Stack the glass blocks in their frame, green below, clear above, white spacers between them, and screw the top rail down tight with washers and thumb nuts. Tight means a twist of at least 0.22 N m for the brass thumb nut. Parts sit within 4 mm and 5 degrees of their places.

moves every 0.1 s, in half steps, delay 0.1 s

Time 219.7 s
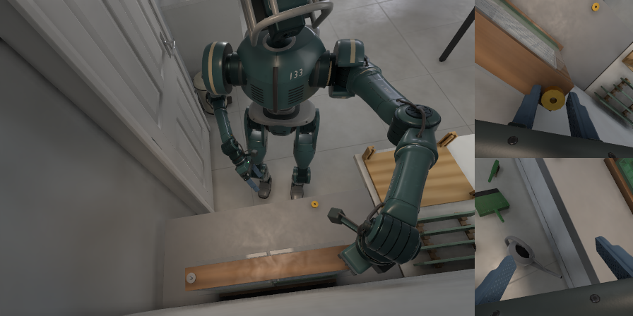C560 R484761358552569449492445417110e438717458 L544663266500600500579500562036e579627330

L500500500500376500500
L500500500500378500500
L500500498500376500500
L500500500500392500488
L500500500500476500500
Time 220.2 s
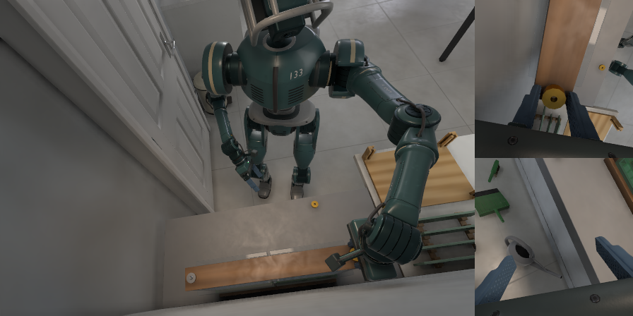C560 R484761358552569449492445417110e438717458 L544662266500600500480500598036e579627330

L500500500500564500500
L500500500500614500500
L500500500500624500500
L500500502500622500500
L500500502500624500500
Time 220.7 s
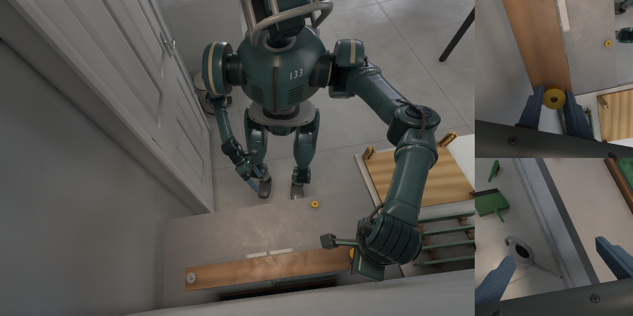C560 R484761358552569449492445417110e438717458 L544663266500600500545500589027e579627330

L500500502500624500500
L500500502502624500500
L500500502502624500500e498496502
L502500502500614500514
L500500500500474500507
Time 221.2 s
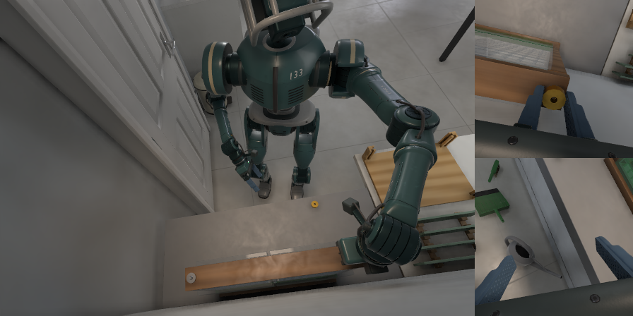C560 R484761358552569449492445417110e438717458 L543663266500600500600500500029e579628329

hold
hold
hold
hold
L502500500500472500500
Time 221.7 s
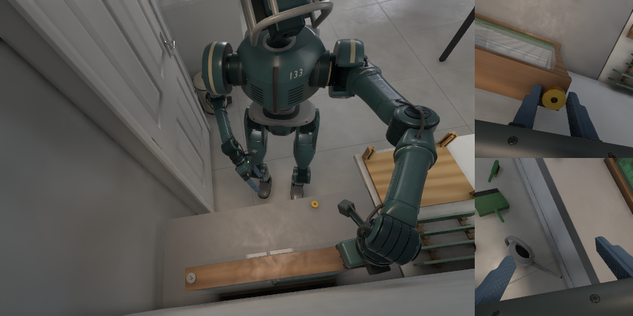C560 R484761358552569449492445417110e438717458 L543663266500600500598500521035e579627329

L500500500500440500500
L500500500500426500500
L500500500500430500500
L500500500500456500500
L500500500500482500500
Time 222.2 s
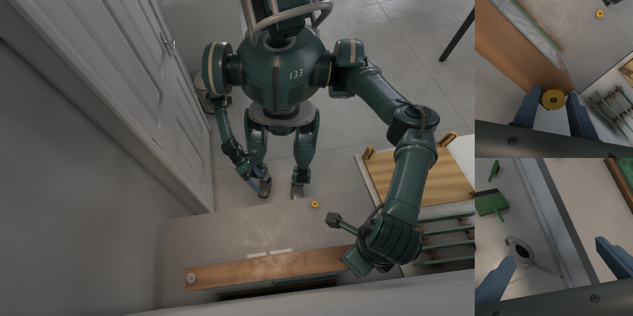C560 R484761358552569449492445417110e438717458 L543663266499600500575500566035e579627330

hold
L500500500500500500482
hold
hold
hold
